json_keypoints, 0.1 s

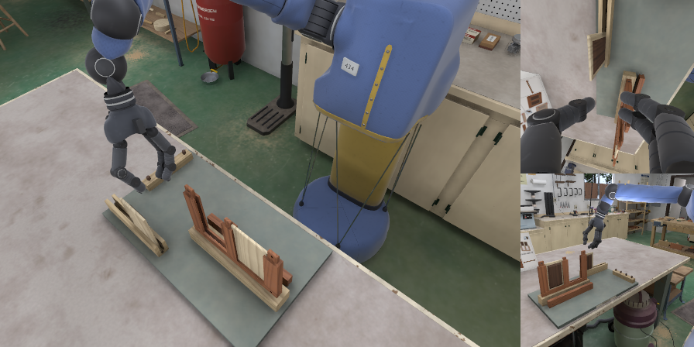R 894 -176 281, 18 35 -92, -98 3 -18, 40, tips 0 -32 176, 15 31 178, -15 31 178. Base. Camera 1107 356 890, -48 -42 -77, -63 78 -3
{"arm": {"points": [871.8, -218.2, 391.4, 923.5, -177.2, 286.7, 864.2, -175.4, 275.6], "thumb": [0.0, -32.0, 176.5], "index": [15.2, 30.9, 177.8], "middle": [-15.2, 30.7, 177.5]}, "base": [0.0, 0.0, 0.000]}

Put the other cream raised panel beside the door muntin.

{"arm": {"points": [918.2, -259.9, 367.3, 958.3, -219.9, 257.3, 898.5, -217.6, 252.7], "thumb": [0.0, -32.1, 176.4], "index": [15.2, 31.0, 177.7], "middle": [-15.2, 30.8, 177.5]}, "base": [0.0, -0.1, 0.000]}
